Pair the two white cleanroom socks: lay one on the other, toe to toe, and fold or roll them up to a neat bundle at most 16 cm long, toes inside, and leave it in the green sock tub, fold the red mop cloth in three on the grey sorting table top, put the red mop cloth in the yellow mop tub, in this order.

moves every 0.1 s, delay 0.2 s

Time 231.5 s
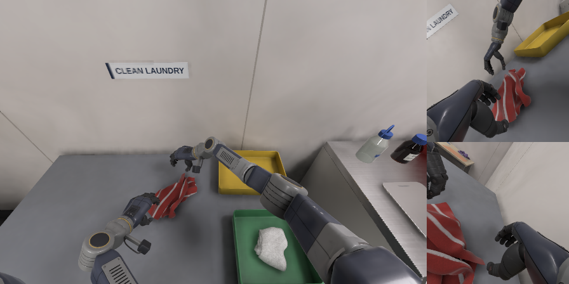C544 R463664371476597509409474533049t515515624i521579625m504579625r487579622l472581610e544604299 L443665319509594533475534409046t515484624i521423625m504422625r487422622l473420609e484629226 E500544

R500516498 L501514500l500499500e502499503
R499512497t500501500i500499500m500499500r500498500l500499500 L501511501t500498500i500501500r500501500l500501500e502500503
R498508495t500506500i500497500m500498500 L502507503t500499500m500501500l500501500
R495504493t500503500m500496500r500497500 L502503505i500501500r500502500l500502500
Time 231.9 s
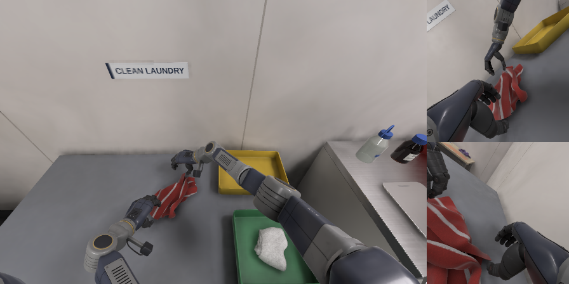C544 R464672371476597509409474533049t515515624i521579625m504579625r487579622l472581610e539605298 L443671319509594533475534409050t515486624i521421625m504421625r487420622l472419609e484629227 E500544

R495501492t500504500m500499500l500497500 L502501507t500495500i500502500m500502500r500502500
R494500492t500508499i500495499m500497499r500494500l501493500 L502500507t500498500m500502500r500502500
R496499494t500501500i500499500m500499500r500494500l501495500 L502500505t500496500i500502500r500506500l500505500
R497499495t500505500i500497500m500497500r500494500l500494500 L501499503t501492499i500505500m500503500r500506500l500506500
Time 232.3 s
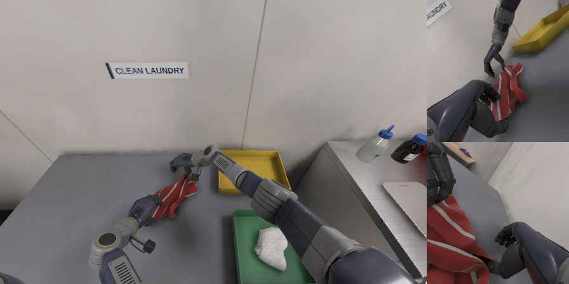C544 R461674368476597509409474533042t515519624i521576625m504576625r487576622l472579610e539607297 L444673322509594533475534409045t515483624i521423625m504422625r487422622l472421609e482630227 E500544

Rt500496500i500501500m500499500r500502500l500502500 L501499501r500505500
Rt500497500 Lt500495499m500503499r500504500l500504500
Ri500501500 L501500499501500500500i500502500m500503500r500504500l500504500
Lr500504500l500504500
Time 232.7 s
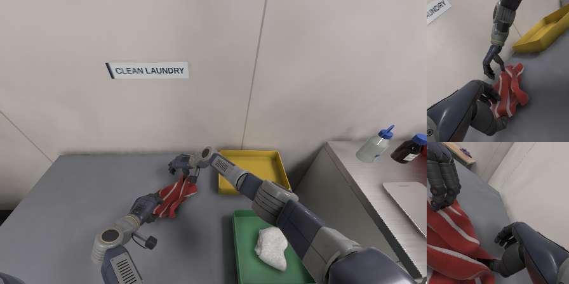C544 R460674367476597509409474533036t515523624i521573625m504574625r487571622l472573610e539607296 L444673323509594532475534409035t516476624i521427625m504425625r487428622l472426609e481630227 E500544

Lt500502501
L500499499m500501500l500502500
R501499498t500503500i500499500r500495500l500495499 Ll500501500
R502499497t500508499i500497500m500498500 Lt500502500i500499500m500499500r500497500l500497500
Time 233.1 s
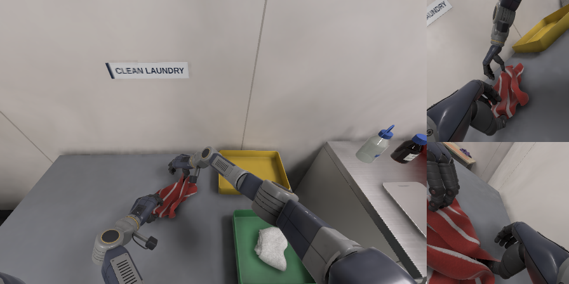C544 R460674367476597509409474533040t515519624i521574625m504574625r487575622l473577610e539607296 L444673323509594533475534409033t515476624i521429625m504428625r487433622l472431609e482630227 E500544

Rt500501500i500500501m500500501r500495500l500496500 Lt500501500i501500500m500501500r500496500l500496500
R502500497t500504500i500497500m500498500r500497500l500498500 L500500498i501500500r500496500l500495500
R502500497t500500501i500497500m500497500 Lt500497500i500501500r500503500l500503500
R502500496t500503501i500495500m500494500 Lt500491498i499505499m500502499
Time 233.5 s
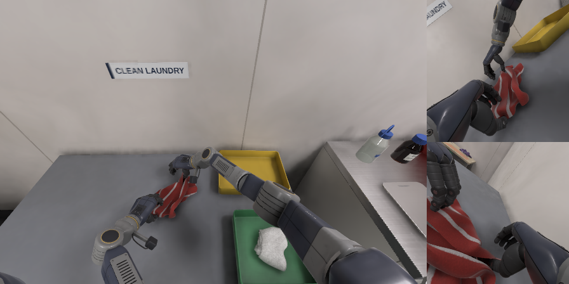C544 R460674367476597509409474534035t515523624i521573626m504573626r487569622l473571609e540608296 L444673323509594533475534409034t515478624i522428625m504429625r487429622l472427609e482630227 E500544

R502499496t500503500i500497500m500498500r500497500l500497500 Lt501485497i499508499m500503499
R503499497i500497500m500497500r500498500 L501500498t501485497i500508499m500504499r500502500l500502500
R502499497t500505500i500495500m500495500r500496500l500496500 Li500506499r500502500l500502500
R502500497l500497500 Lt500494499i500504499m500504500r500504500l500503500
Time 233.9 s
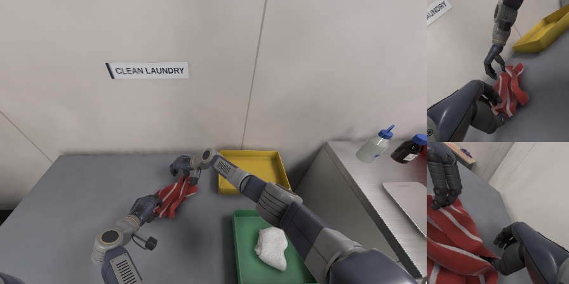C544 R461674366476597509409474533028t515526625i521568626m504569625r487567622l473569609e542609296 L444673323509594533475534409019t516467622i521434625m504431625r487433622l472431610e482630227 E500544

R502500497t500504500i500494500m500495500r500496500l500496500 Lt500496499i500504499m500504500r500504500l501504500
R502500497t500503499i500497499m500499499r500494500l500494500 L500500498t500496499m500504500r500504500l501504500
R502500497t500508498i500495499m500498499r500494500l500494500e504498501 Lt500496499i500503499m500503499r500503500l500503500
R502499497t499500500i500499500m500499500 Lm500503499l500503500
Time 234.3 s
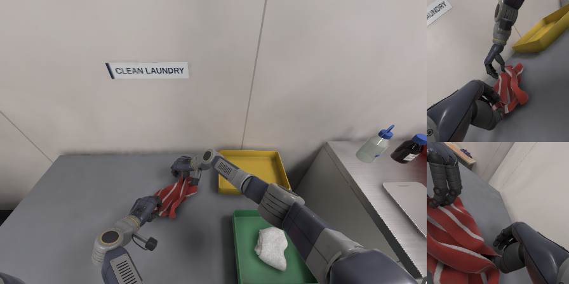C544 R462674365476597509409474533017t515531625i521562626m504563625r487563622l472565609e543610295 L444673323509594533475534409006t516459621i521440623m504436624r487437622l472435610e482630227 E500544

R502498497t500503499i500497499r500497500l500497500 Li500503500r500502500
R502500496t500499501i500498501m500498501r500499500l500499500 L500500499t500497499m500502500
R502500497t500502500i500496500m500495500r500495500l500495500 Lr500502500l500501500
R502500497t500502501m500495500r500495500 L500500498t500496499i500504499m500502500l500502500
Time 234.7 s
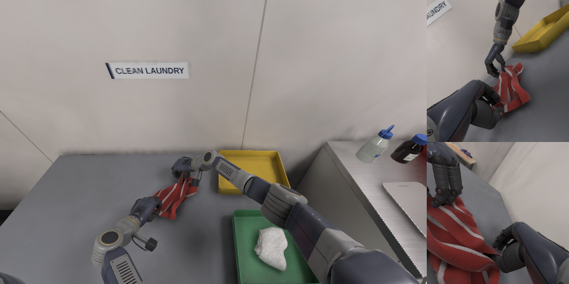C544 R462675364476597509409474533011t515535623i521559625m504562625r487557622l472559609e545610295 L444673323509594533475534409002t516457621i521441624m504439624r487440622l473439610e482630227 E500544

R501499497t500504501i500494500m500494500r500495500l500495500 Lr500502500
Rm500495500r500494500l500495500 Lt500495499m500502500
Rt500505500i500495500m500495500r500495500l500495500 Li499505499l500501500
Rt500506500i500494499m500494500 L500499499m500502500r500501500
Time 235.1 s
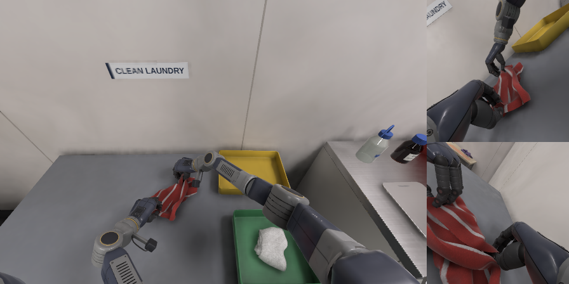C544 R463675363476597509409474533002t515538625i521554626m504555626r487551622l472553609e546610295 L444673322509594533475534409001t516457621i521441624m504441624r487442622l472440610e482630227 E500544

Rt500507499i500494498m500494499 Lt500494498r500502500l500502500
Rt500508499m500494499l501499500 Li500506499m500502500
Rt500508497m500498499 Li500507498
Rt501514495i499491497m501497498 Lt501493498m500502500r500501500l500501500
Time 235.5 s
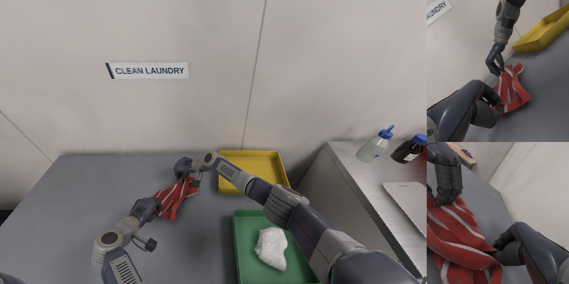C544 R463675363476597509409474533000t515539626i522552626m503551626r487547622l472550609e546610295 L444673322509594533475534409000t516457622i520442625m504442624r487444622l472442610e482630227 E500544

Rt502519493i498488496m501495497 Lm500503499r500502500l500502500
Rt502520492i498488495 Lt501492497i500507498
hold
hold
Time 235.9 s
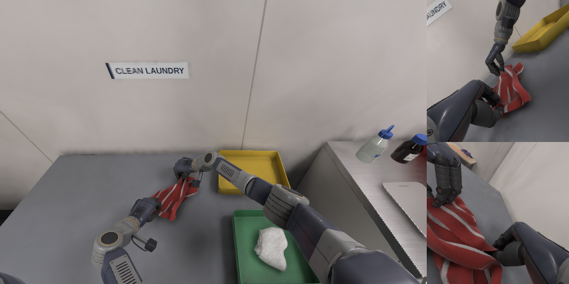C544 R463675363476597509409474533000t514540625i521551626m504551626r487547622l473549609e546610295 L444673322509594533475534409000t516457622i521442625m504443624r487446622l472444610e482630227 E500544

Li499508497
Ri499488496 Lt500492497
hold
hold
hold
